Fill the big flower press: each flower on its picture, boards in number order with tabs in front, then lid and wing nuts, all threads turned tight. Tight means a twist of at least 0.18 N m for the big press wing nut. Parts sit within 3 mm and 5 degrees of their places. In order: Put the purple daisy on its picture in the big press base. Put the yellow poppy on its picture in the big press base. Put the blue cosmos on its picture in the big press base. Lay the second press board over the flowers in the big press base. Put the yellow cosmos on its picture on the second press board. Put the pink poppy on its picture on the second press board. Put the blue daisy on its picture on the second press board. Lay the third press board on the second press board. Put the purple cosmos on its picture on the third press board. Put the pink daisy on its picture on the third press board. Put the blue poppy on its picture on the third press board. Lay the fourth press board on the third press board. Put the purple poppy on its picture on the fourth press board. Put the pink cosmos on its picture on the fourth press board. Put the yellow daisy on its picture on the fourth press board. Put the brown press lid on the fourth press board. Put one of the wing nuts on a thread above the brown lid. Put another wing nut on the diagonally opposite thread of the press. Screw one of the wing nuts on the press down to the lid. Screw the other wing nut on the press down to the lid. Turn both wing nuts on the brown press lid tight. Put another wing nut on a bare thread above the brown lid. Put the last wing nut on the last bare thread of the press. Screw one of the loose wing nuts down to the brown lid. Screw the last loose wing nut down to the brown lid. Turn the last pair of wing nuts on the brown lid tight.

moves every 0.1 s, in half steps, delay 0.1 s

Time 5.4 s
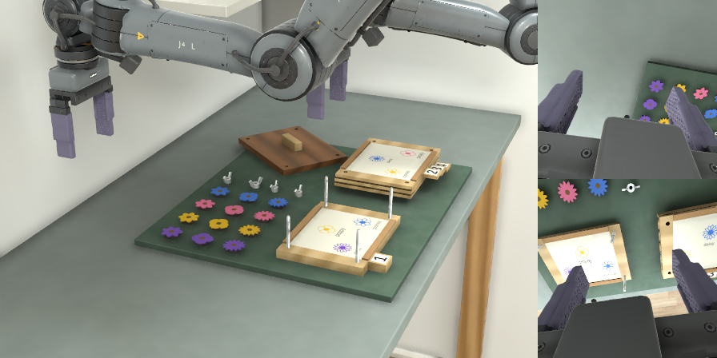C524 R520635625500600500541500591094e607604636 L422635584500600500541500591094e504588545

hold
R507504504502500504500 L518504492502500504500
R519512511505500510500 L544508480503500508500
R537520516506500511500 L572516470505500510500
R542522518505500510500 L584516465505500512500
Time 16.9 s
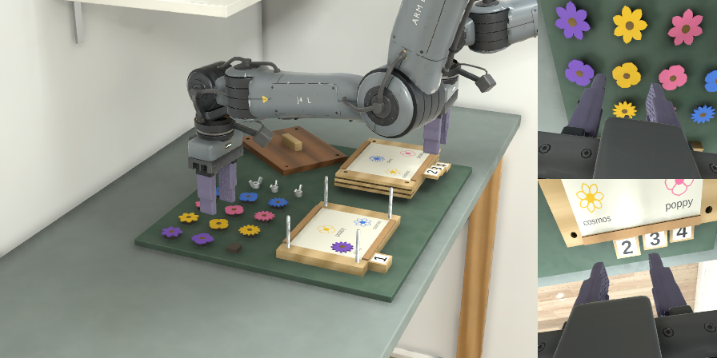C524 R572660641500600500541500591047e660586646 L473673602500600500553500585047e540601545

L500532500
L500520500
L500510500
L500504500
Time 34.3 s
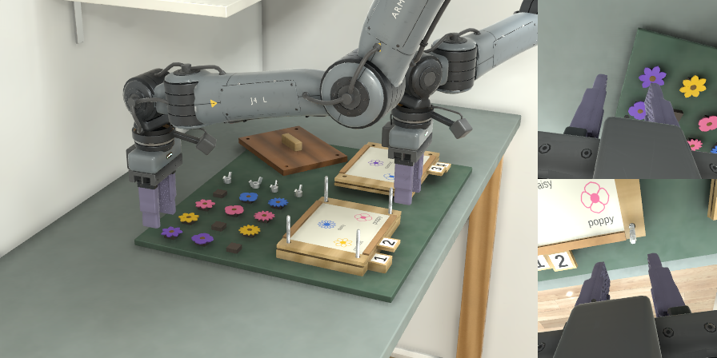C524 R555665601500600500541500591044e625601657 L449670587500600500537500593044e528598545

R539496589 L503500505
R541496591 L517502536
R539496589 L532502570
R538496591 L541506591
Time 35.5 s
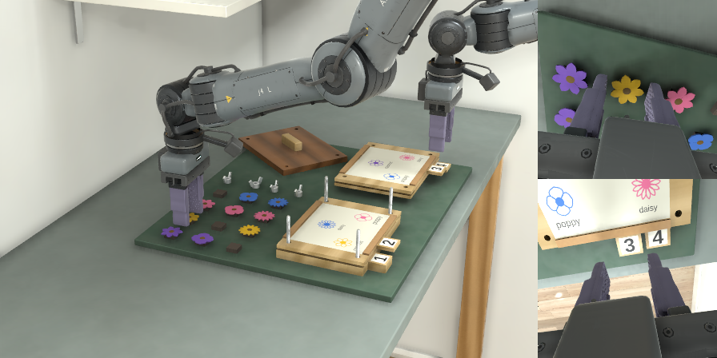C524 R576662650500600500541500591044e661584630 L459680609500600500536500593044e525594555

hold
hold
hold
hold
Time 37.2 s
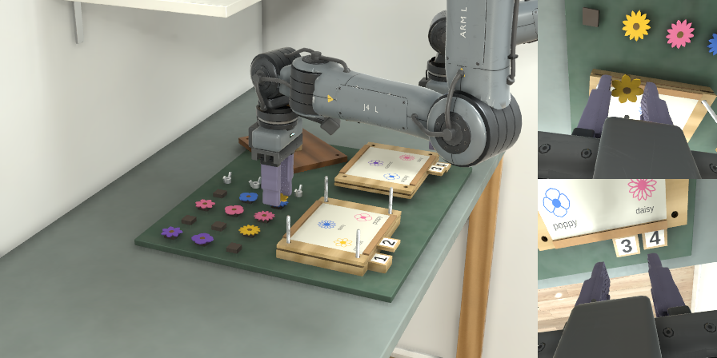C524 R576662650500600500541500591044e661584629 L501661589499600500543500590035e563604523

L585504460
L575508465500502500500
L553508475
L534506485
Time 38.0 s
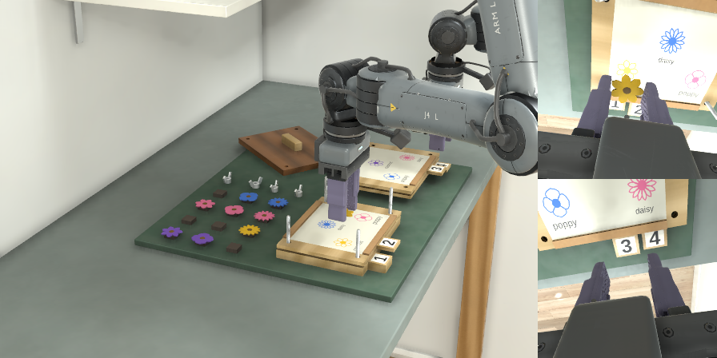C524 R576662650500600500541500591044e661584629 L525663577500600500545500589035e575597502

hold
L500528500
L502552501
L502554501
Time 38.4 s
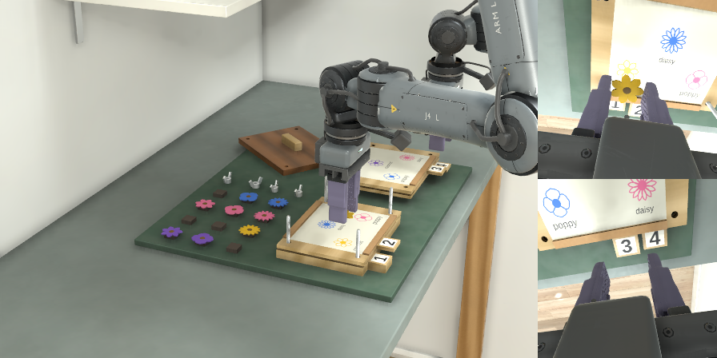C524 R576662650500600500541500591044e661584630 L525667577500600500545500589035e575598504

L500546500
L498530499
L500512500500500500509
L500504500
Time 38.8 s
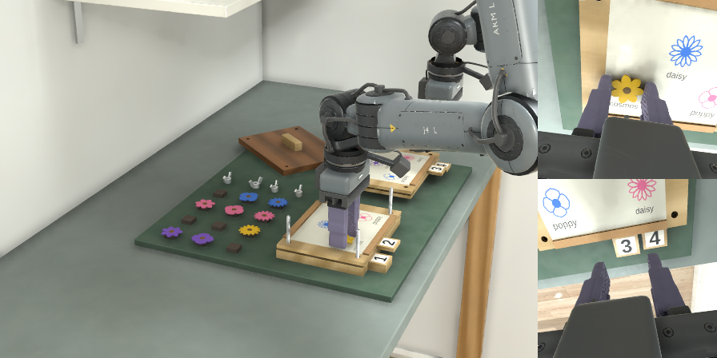C524 R576662650500600500541500591044e661584630 L525675578500600500545500589035e575598505

hold
hold
hold
hold
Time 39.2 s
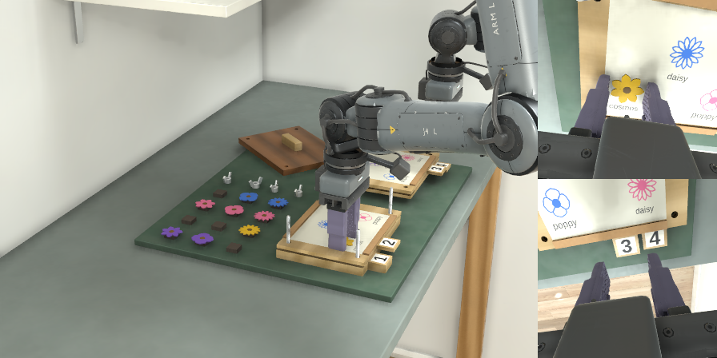C524 R576662650500600500541500591044e661584630 L525676578500600500545500589044e575598505

hold
hold
L491474508
L477448520
L457444534
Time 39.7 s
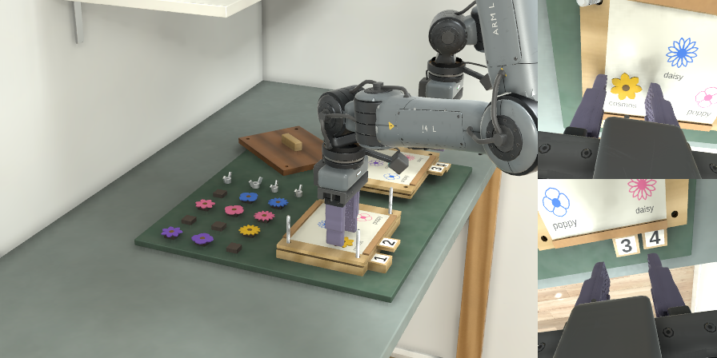C524 R576662650500600500541500591044e661584629 L523670579500600500545500589044e574599506

L444452547500502500500
L433468556
L431486559500502500500
L429502560500504500500
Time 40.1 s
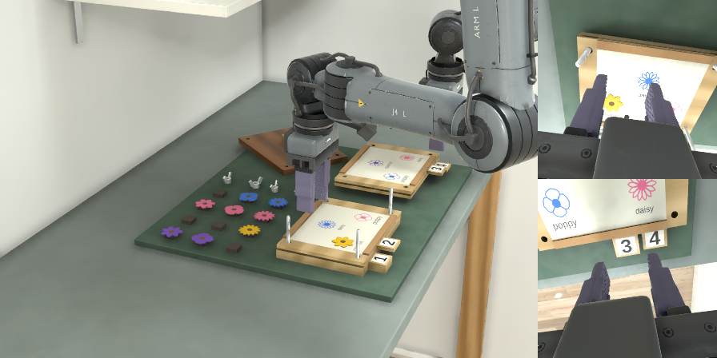C524 R576662650500600500541500591044e661584630 L509663591500600500546500589044e565603520

L428514559
L428520559500502500500
L431520559500502500500
L431520559500502500500
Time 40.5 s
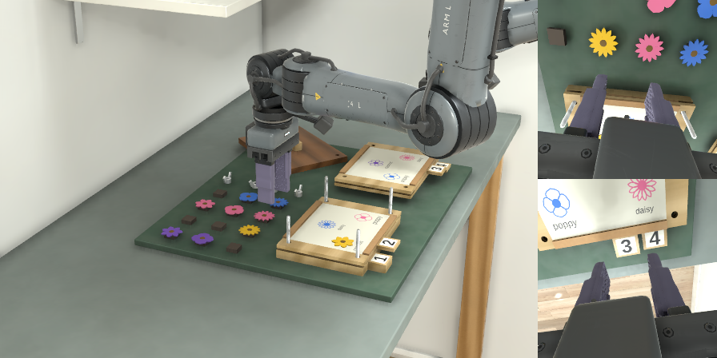C524 R576662650500600500541500591044e661584630 L495666603500600500548500588044e556604532

L429520558
L438516550502502501500
L453512539
L475508520
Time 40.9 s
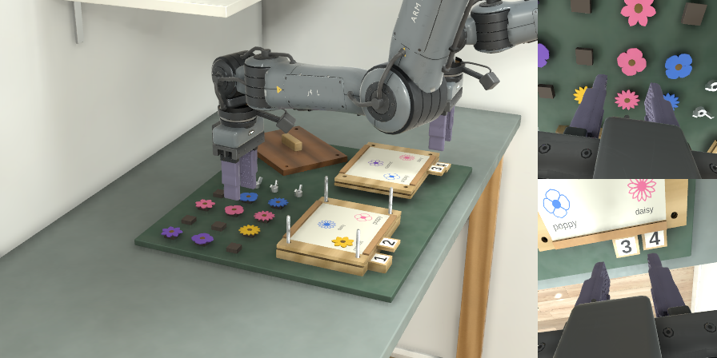C524 R576662651500600500541500591044e661584630 L480671615500600500549500587044e540600549

hold
hold
hold
L500518500
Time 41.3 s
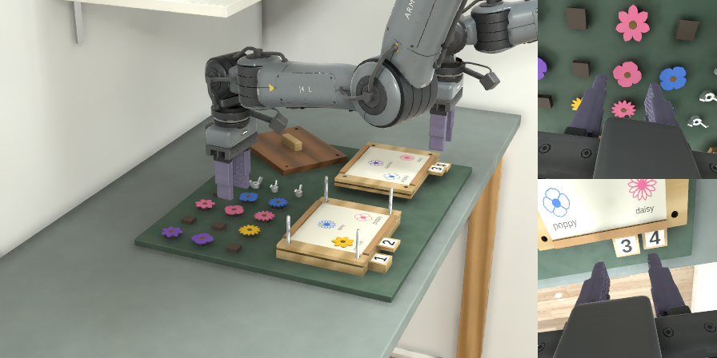C524 R576662650500600500541500591044e661584630 L479671616500600500549500587044e539600550

L503536500500502500500
L503540500
L500532500
L500520500
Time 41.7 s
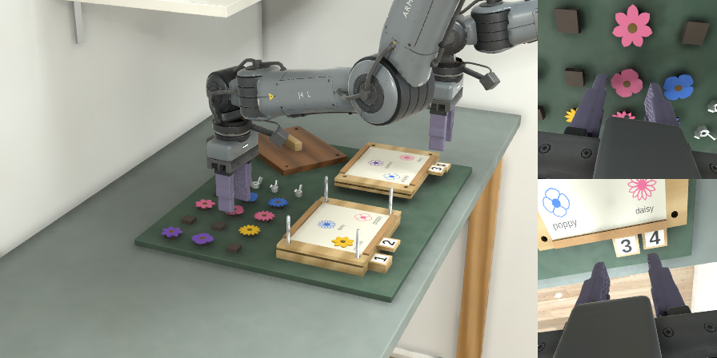C524 R576662650500600500541500591044e661584630 L479678616500600500550500587044e538600551

L500510500
L500504500
hold
L501500498500500500489
hold
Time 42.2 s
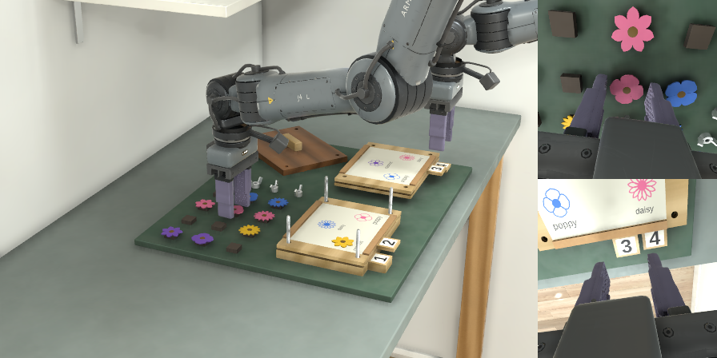C524 R576662650500600500541500591044e661584630 L479680616500600500550500587044e537599552

L500500500
hold
hold
hold
L517476496500498500500
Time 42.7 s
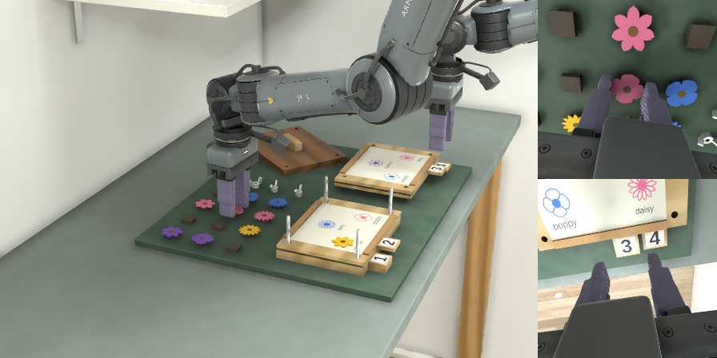C524 R576662650500600500541500591044e661584630 L479680616500600500550500587035e537599552

L538452490500496500500
L561452481500494500500
L578460477498492499500
L588464475498490499500
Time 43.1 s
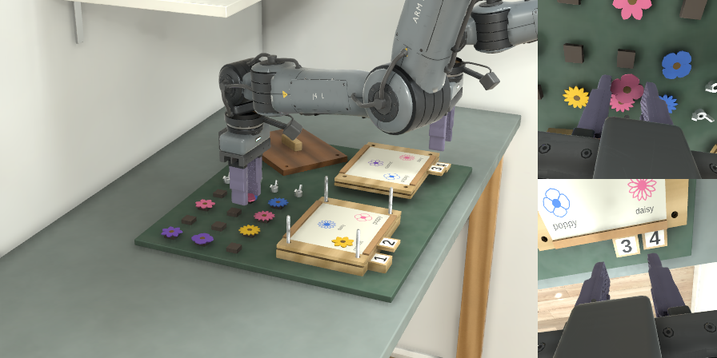C524 R576662651500600500541500591044e661584629 L489671613500600500547500588035e548603543

L590466475500490500500
L590468475500490500500
L590470475500490500500
L592478474498490499500
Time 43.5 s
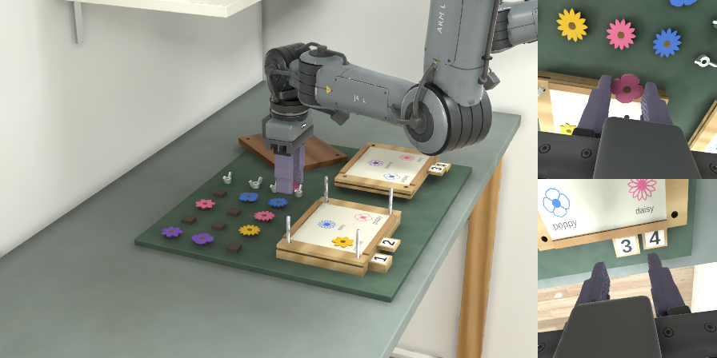C524 R576662650500600500541500591044e661584629 L509664608500600500540500592035e557604529

L592488474498490499500
L586500477500492500500
L575508480500494500500
L554508486
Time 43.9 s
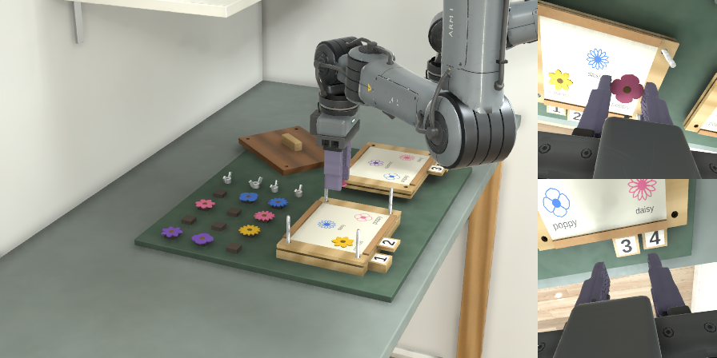C524 R576662650500600500541500591044e661584629 L528662602499600500533500594035e560603516

L532504491501498498500
L518502494
L513502498
hold
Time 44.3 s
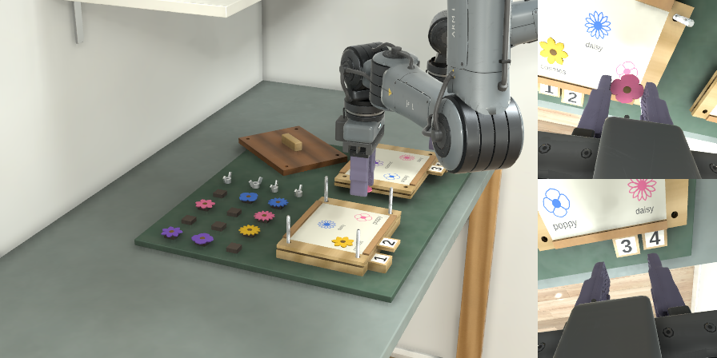C524 R576662650500600500541500591044e661584629 L535663600500600501532499595035e560602514

hold
hold
L500526500
L501552498
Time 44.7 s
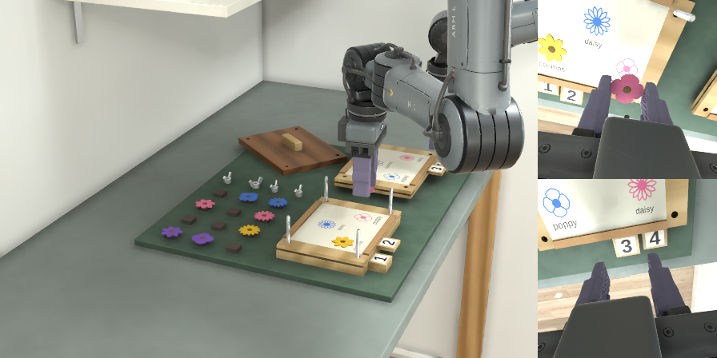C524 R576662650500600500541500591044e661584629 L535663600500600501532499595035e560602514

L501556498500498500500
L500546500
L499530502
L500514500500500500509
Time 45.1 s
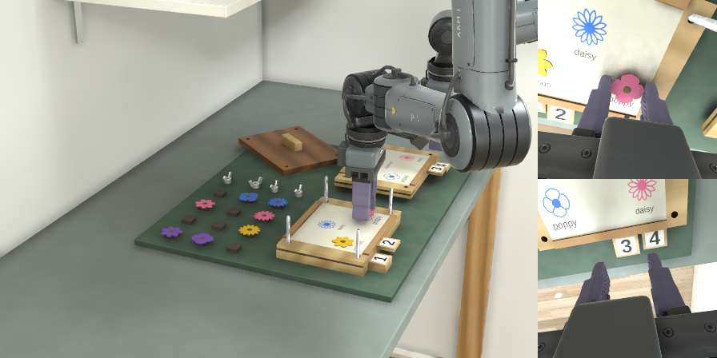C524 R576662651500600500541500591044e661584630 L536675600500600500531500595035e563603516

hold
hold
hold
hold
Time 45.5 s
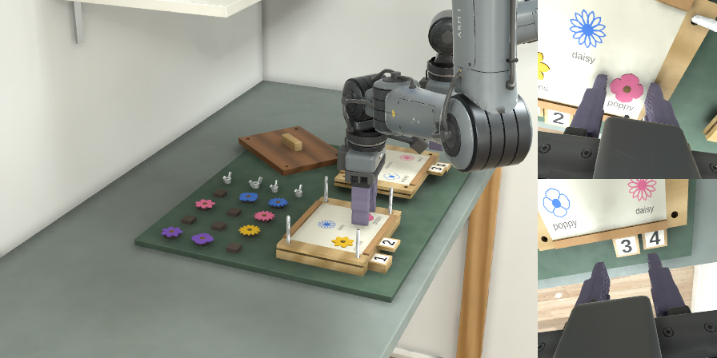C524 R576662650500600500541500591044e661584630 L536676600500600500531500595044e563603516

hold
L487470509500504500500
L469442521500508500500
L444436534500510500503
L430446545500512500500
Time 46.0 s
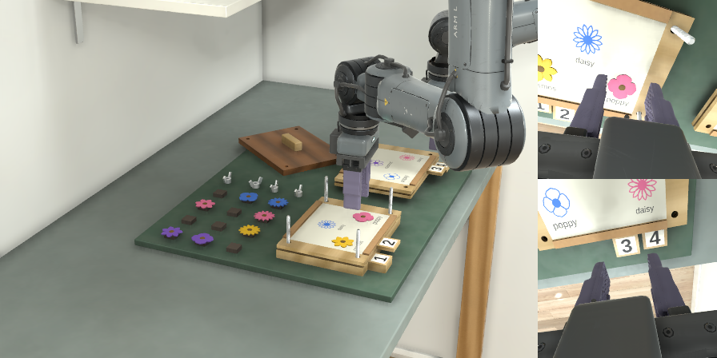C524 R576662650500600500541500591044e661584629 L531668603500600500535500594044e562603517

L417466553499514502500
L413490554499514502500
L413516554500514500503
L420536553500514500500
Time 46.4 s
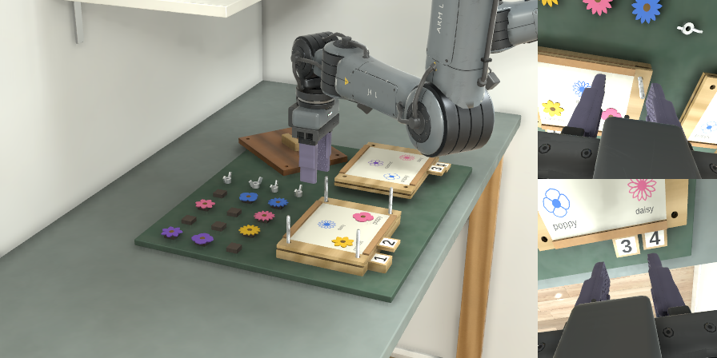C524 R576662650500600500541500591044e661584630 L510663616500600500546500589047e553604537

L434542543500512500500
L446538532500508500500
L470524516
hold
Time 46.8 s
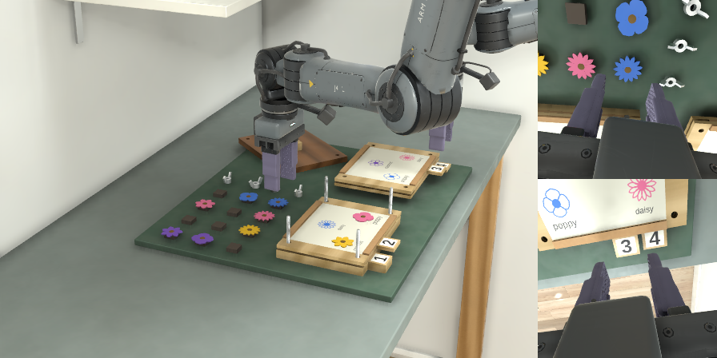C524 R576662651500600500541500591044e661584630 L499671624501600499551500586047e547602547

hold
hold
L500520500
L500538500
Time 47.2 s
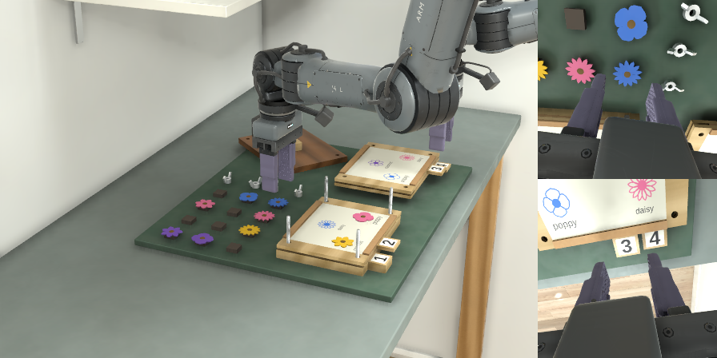C524 R576662651500600500541500591044e661584630 L499673624500600500551500586047e546602548

L501538498
L500530500
L500520500
L500510500
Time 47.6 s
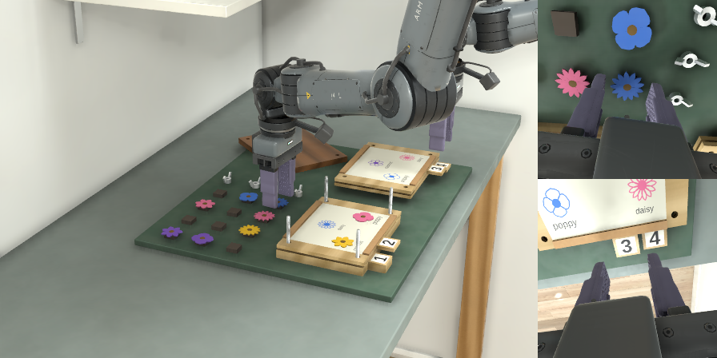C524 R576662650500600500541500591044e661584630 L499680624500600500551500586047e545601550

L500504500
hold
hold
L500500500500500500486
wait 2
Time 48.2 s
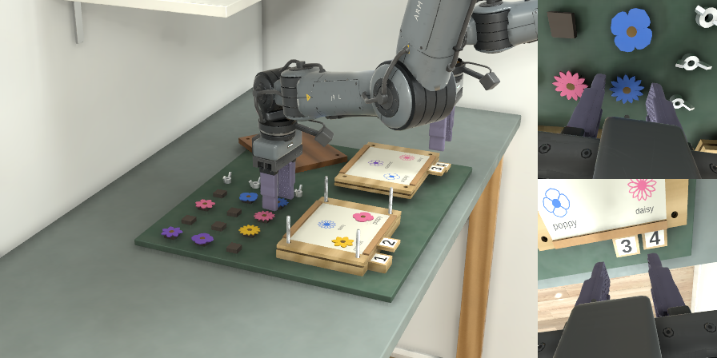C524 R576662650500600500541500591044e661584630 L499680624500600500551500586047e545601550

hold
hold
hold
L510476485500496500500
L522454469500492500500
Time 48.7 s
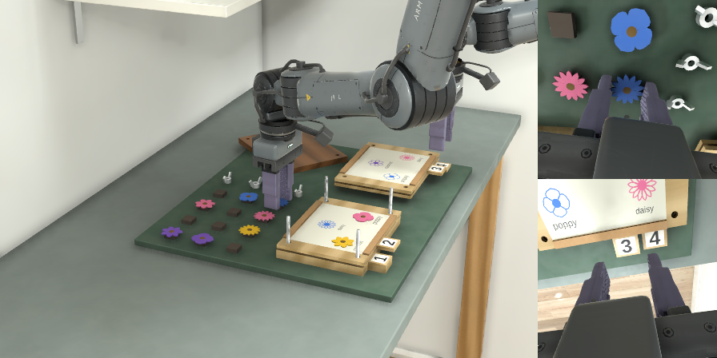C524 R576662651500600500541500591044e661584629 L499679623500600500551500586035e547602548

L537456448500488500500
L548464433500484500500
L553468424500484500500
L553468424500484500500
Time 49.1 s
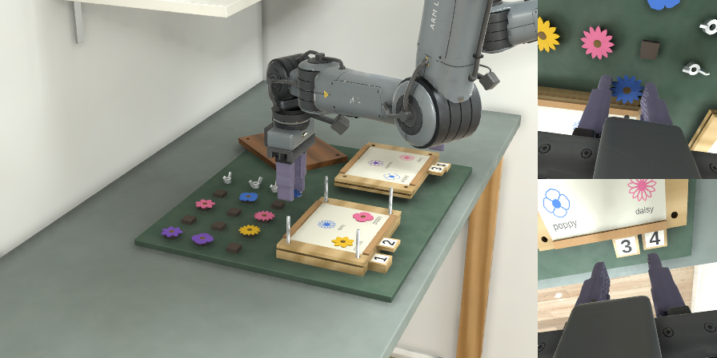C524 R576662650500600500541500591044e661584629 L507670611500600500542500591035e556604532

L548472433500484500500
L541476440498486499500
L529484457498490499500
L519490474
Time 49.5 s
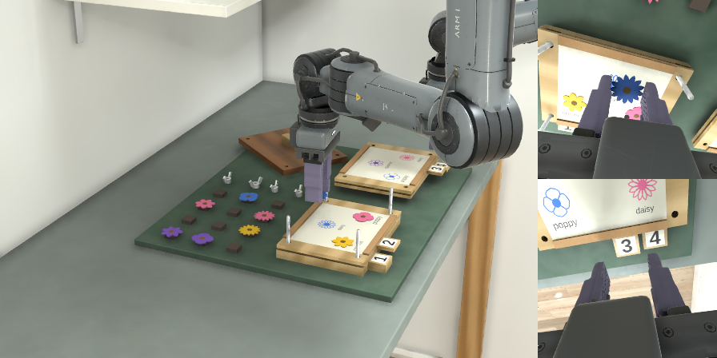C524 R576662650500600500541500591044e661584629 L517664597500600500531500595035e563603518

L510494488
L505498491
hold
hold
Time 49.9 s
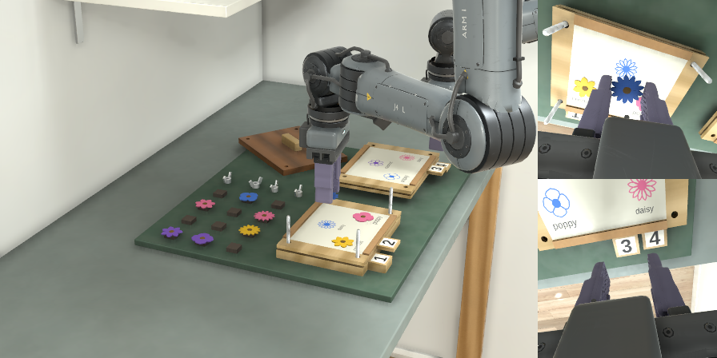C524 R576662651500600500541500591044e661584629 L519663594500600500531500595035e564603516

hold
R500528500 L500524500
R499556502 L500550500500498500500
R499562502e487512515 L500556500
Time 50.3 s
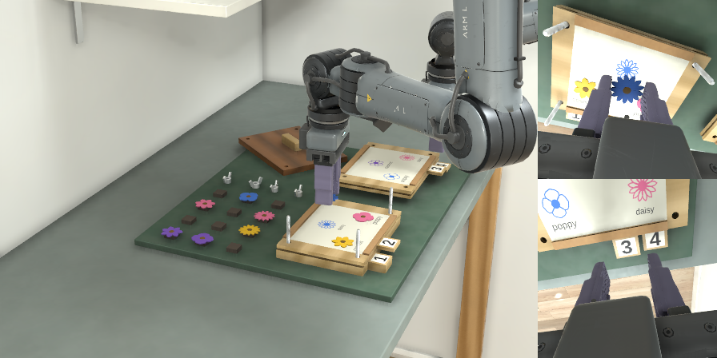C524 R576667651500600500541500591044e660586630 L519667594500600500530500595035e565603517

R498552499 L500546500
R500532500 L500530500
R498514499 L500514500
R500504500
